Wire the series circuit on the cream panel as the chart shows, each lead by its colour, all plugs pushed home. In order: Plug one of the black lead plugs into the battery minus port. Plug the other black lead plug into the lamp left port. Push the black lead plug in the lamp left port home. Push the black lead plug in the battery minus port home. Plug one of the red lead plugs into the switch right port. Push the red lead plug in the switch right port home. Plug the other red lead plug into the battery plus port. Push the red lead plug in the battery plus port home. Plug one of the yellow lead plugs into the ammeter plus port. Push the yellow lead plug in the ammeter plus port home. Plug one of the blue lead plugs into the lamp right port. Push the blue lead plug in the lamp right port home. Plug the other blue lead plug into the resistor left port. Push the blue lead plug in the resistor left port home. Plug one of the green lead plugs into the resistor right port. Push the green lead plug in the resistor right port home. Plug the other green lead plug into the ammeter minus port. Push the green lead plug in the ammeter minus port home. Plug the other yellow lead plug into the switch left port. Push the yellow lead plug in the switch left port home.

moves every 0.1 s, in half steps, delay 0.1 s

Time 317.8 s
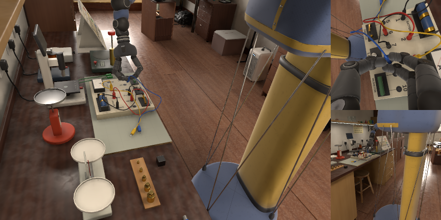C536 R472651501523581446403524494000t500491658i515515660m485502657e508512616

R503520495459516488500
R503516497473510493500
R502506499
Rt500512493i500483491
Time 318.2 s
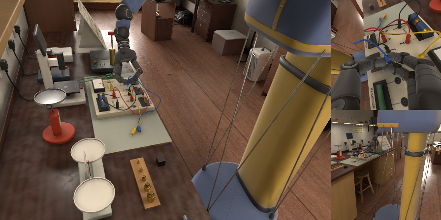C536 R472654500524567430404529496000t500491658i515515660m485502657e513519619

R502498499498502501500t500508495i500486493m500497499
Rt500505497i500489495m500500501
hold
R503500495
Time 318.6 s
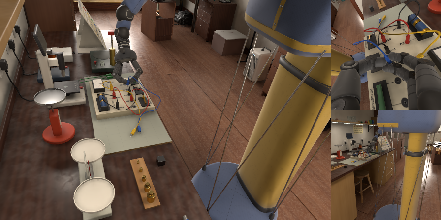C536 R472654500523567429404529496000t500490658i515515661m485502658e514520620

R504504493m500499499
R504504493
R503504495
R501504498
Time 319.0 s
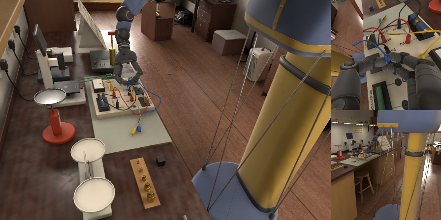C536 R472655499523567429404529496000t500490658i515515661m485502657e514521619

R502504499
R502502499
R502500499
R500500500
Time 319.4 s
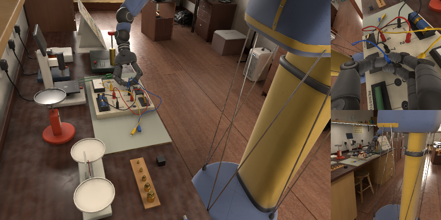C536 R472656499523567429404529496000t500490658i515515661m485502657e513521618

R500500500
R500500500
R499498502501500502500
R497498505
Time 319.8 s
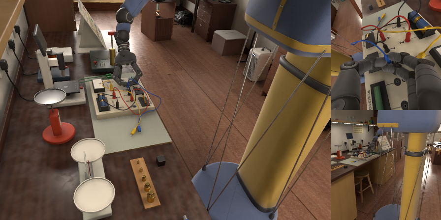C536 R472657500523567429404528496000t500490658i515515661m485502657e513522618

R495496505502500501500
R495498505504500501500
R497498503504500501500e490494492
R499500502504500501500
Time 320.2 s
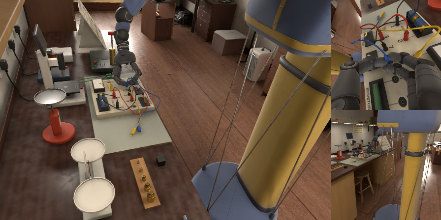C536 R470657501522568431404528497000t500490658i515514661m485502657e513520618

R502502499505500503500
R504502499504500501500
Rt500508496i500488493m500498499
R502502499t500509495i500486492m500497498
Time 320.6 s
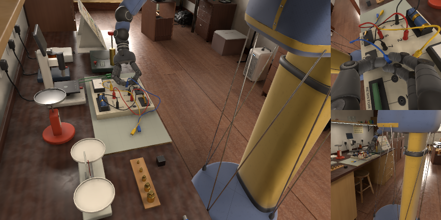C536 R470657501522570432404527497000t500490658i515514660m485502657e512520618

Rt500511494i500485491m500496497
Rt500513493i500484491m500494497
R504496499t500514492i500482490m500493496
R505490496498500501500
R508488492496500499500i500482489
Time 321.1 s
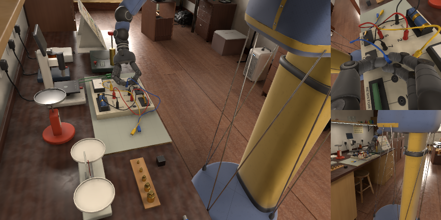C536 R470657501522570432404527497000t500490658i515514660m485501657e512520618

R513490486493500498500t500510494i500484491m500496497
R513494488493500498500t500507497i500487493m500499499
R509498493t500505498i500489494m500501500
hold
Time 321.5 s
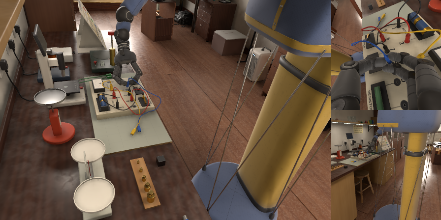C536 R472656499523567429404528496000t500490658i515514660m485501657e513521618

hold
hold
R503500497
R503502497
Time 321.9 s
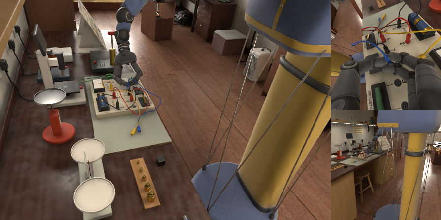C536 R472656499523567429404528496000t500490659i515514661m485502657e513521618

R501504498
R500504500
R502504499
Rt500506497i500488493m500498499
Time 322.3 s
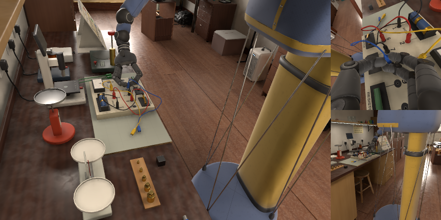C536 R472657499523567429404528496000t500490659i515514660m485502657e513522618

R500504500t500508496i500487493m500497499
R499506502t500510495i500485492m500496498
R497504505t500511494i500484491m500495497
R496504507502500499500t500513493i500483490m500494496
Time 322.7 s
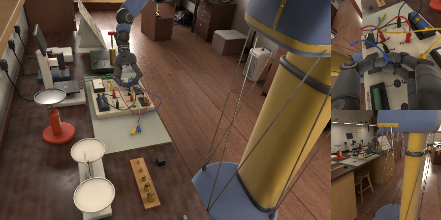C536 R472657499523567429404528496000t500490658i515514660m485501657e513522618

R494504508504500501500t500514492i500482489m500493496
R495500505507500502500t500513493i500483490m500495497
R497502505507502502500t500514492i500482489m500494496
R499504502
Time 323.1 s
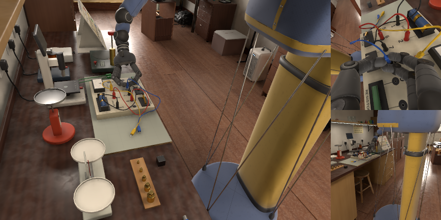C536 R471658500522569431404527497000t500490659i515514660m485501657e512521617

R501504502504500501500
hold
hold
hold
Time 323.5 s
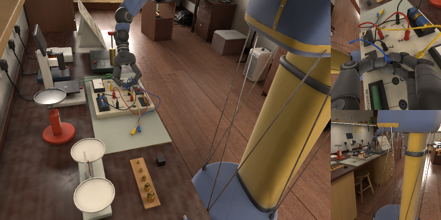C536 R471658500522570432404527497000t500490659i515514660m485501657e512521617

hold
R499498504509502504500
R498496509518502505500
R498496507518500505500e485482492
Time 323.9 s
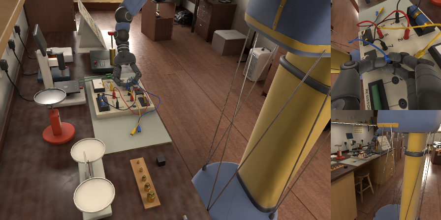C536 R471659500521574436403526499000t500490659i515514661m485501657e511520617

R497500505514500505500
hold
hold
R501500504502500501500
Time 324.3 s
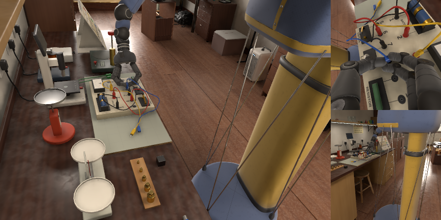C536 R470659501519578440403524500000t500490659i515514661m485500657e510518616

hold
hold
Rt500511494i500486492m500495497
Rt500504498i500495498m500498499
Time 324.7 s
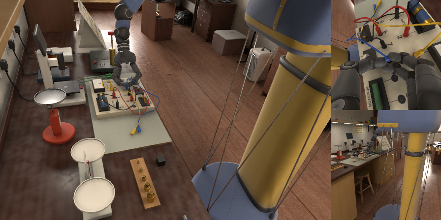C536 R470659501519578441403524500000t500490659i515514661m485500657e510518616

Rt500499500i500501500m500501500
Rt500498500i500502500m500502500
Rt500497500i500503500m500504500
Rt500496500i500504500m500505500
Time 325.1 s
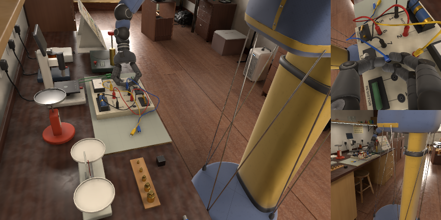C536 R470659501519579441403524500000t500487659i515517661m485502657e510518616

Rt500492500i500507499m500514501
Rt500494499i500504499m500513502
Ri500500499m500510502
Ri500497500
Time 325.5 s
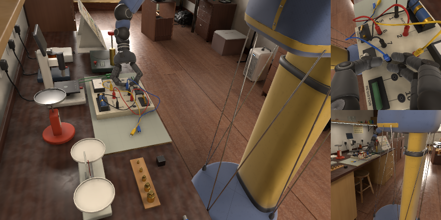C536 R470659501519579441403524500016t500480659i515521660m485516659e510518616

R501496498503498503500m500502501
R501490498523492514500i500498500
R501482496542482526500
R500478492552476531500t500501500e439458444
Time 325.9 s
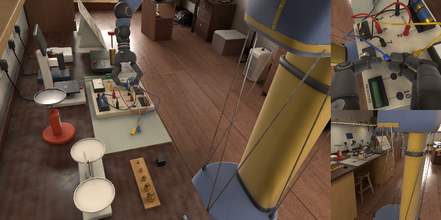C536 R470658502514588454401515497015t500480658i515519660m485517660e506515614

R498480492558474530500m500501500e425460423
R499482496559472525500e414466397
R499482498557472519500e411470381
R498486499539482512500
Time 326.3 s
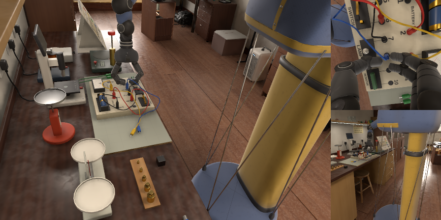C536 R469655502503600492402501480015t500481658i515518660m485518660e491507596

R498492499518492505500
hold
R504496499502500501500
hold
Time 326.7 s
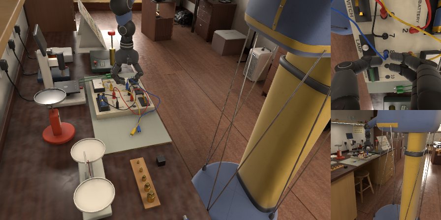C536 R469654502500600499403500477015t500481658i515518660m485518660e488506591

hold
hold
hold
R499496498500490500500
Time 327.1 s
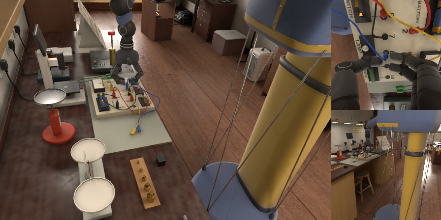C536 R468654502500600500403500477015t500481658i515518660m485518660e487506590

R499496498500482500500t500504500i500496500m500496500
R499496498500486500500i500495500m500495500
R501496498t500504500i500495500
R501496498t500503500i500495500m500495500
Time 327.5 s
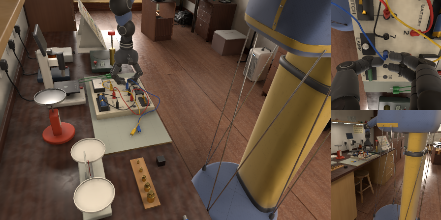C536 R468654502500600500405500469007t500485658i515514660m485514660e487506590

Rt500503500i500495500m500495500
Rt500503500i500495500m500495500
Rt500504500i500495500m500495500
Rt500501499i500498499m500499499
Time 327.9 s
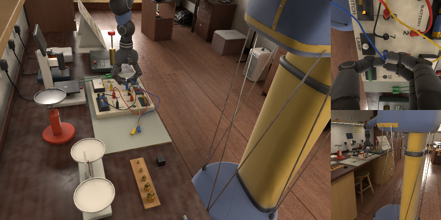C536 R468654502500600499405500469000t500487659i515510661m485508660e487505590

Rt500502498i500497498m500500499
Rt500503498i500495498m500498499
R501500498t500504498
R501504498i500495498
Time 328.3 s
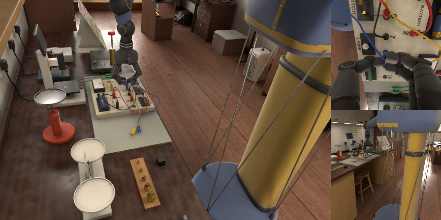C536 R468654502500600499405500469000t500487658i515510660m485507659e487505590

R503508497t500505498
R504512499m500499499
R502514499t500506498i500494498m500498499
R502516499t500506498i500493498
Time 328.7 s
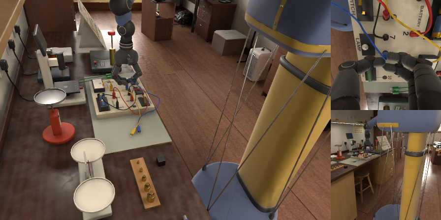C536 R468654501500600499405500469000t500488657i515511660m485505658e487506590

R504520501t500506498
Rt500506498i500492498
R504518501
Rt500507498i500491498m500498499
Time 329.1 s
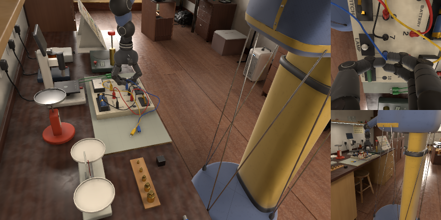C536 R468655501500600499405500469000t500488656i515512659m485504658e487506590

hold
Ri500490498
Rt500508497i500489497m500498499
R504518501
R504520501
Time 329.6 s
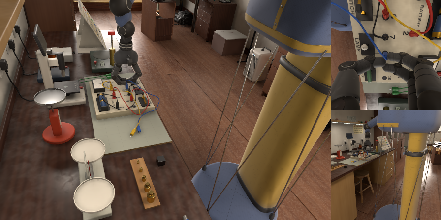C536 R468655501500600499405500469000t500488656i515512659m485503657e487507590

Rt500509497i500488497m500498499
hold
Rt500510496i500487496m500497498
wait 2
R509512502t500511495i500486496m500497498
R512506505
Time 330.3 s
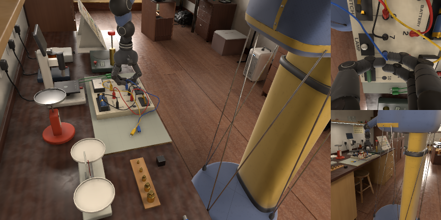C536 R468655501500600499405500469000t500489656i515512658m485502657e487507590

Rt500512494i500485495
R507510502
R504514501t500513492i500485494m500496497
R504516501
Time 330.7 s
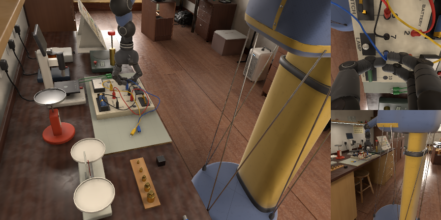C536 R468655502500600499405500469000t500489657i515512659m485501657e488507591

hold
Rt500514492i500483493m500495497
hold
Rt500515490i500483492m500494496
R504508501
R504504501e496498495
